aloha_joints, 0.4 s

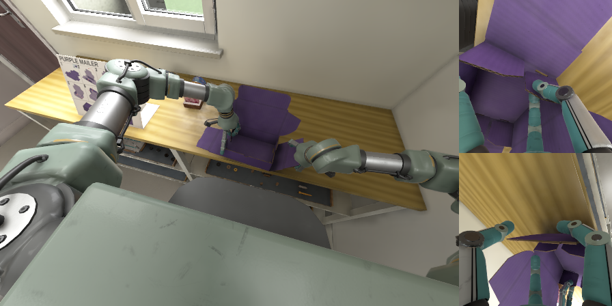R joints 73 43 -102 130 61 -100 9, 475 -180 118, 56 -2 -83, -38 88 -28, 74, tips 0 -45 147, 39 23 146, -39 22 147. L joints 82 28 -109 88 100 -70 -41, 541 132 58, 9 -10 -99, 55 83 -3, 71, tips 0 3 147, 101 -58 124, -9 -7 147. Torso joints 420. Base. Head 15 59. Camera 92 17 659, 49 13 -86, 26 -97 0
[1.432, 0.497, -1.911, 1.537, 1.742, -1.214, -0.714, 0.50, 0.000, 0.003, 0.147, 0.101, -0.058, 0.124, -0.009, -0.007, 0.147, 1.280, 0.756, -1.788, 2.269, 1.070, -1.748, 0.150, 0.52, 0.000, -0.045, 0.147, 0.039, 0.023, 0.146, -0.039, 0.022, 0.147, 0.420, 0.000, 0.000, 0.000, 0.261, 1.032]

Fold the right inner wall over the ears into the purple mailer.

[1.431, 0.498, -1.911, 1.539, 1.739, -1.213, -0.714, 0.49, 0.000, -0.006, 0.141, 0.101, -0.058, 0.123, 0.002, 0.006, 0.138, 1.345, 0.545, -1.748, 2.234, 1.287, -2.017, 0.539, 0.52, 0.000, -0.045, 0.147, 0.039, 0.023, 0.146, -0.039, 0.022, 0.147, 0.420, 0.000, 0.000, 0.001, 0.259, 1.032]
